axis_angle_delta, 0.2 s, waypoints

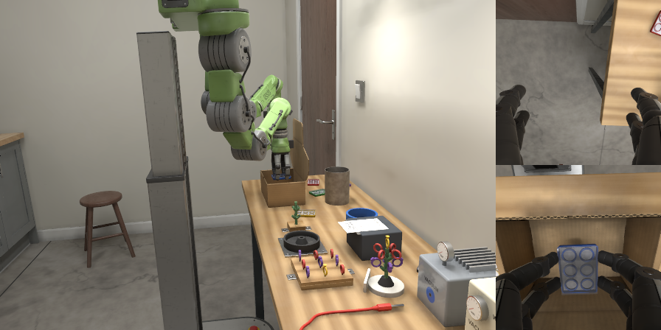R 287 181 896, 0 0 -100, 1 100 0, 45, tips 18 -31 146, 18 30 146, -18 31 146, -18 -30 146. L 327 550 971, 0 0 -100, 0 -100 0, 126, tips 18 74 147, 18 -74 147, -18 -74 147, -18 74 147. Base. Camera 27 -1296 1315, 9 97 -24, 99 -10 -5

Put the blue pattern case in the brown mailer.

right position: 0.1 0.0 -3.4; rotation: 0.65 -0.47 -0.59 0.8; gripper: 3.0; thumb: 0.0 1.0 -0.2; index: 0.0 -1.6 -0.4; middle: 0.0 -1.6 -0.4; ring: 0.0 1.6 -0.4
left position: 0.0 0.0 0.0; rotation: 0.57 -0.82 -0.03 0.1
base: 0.0 0.0 0.0
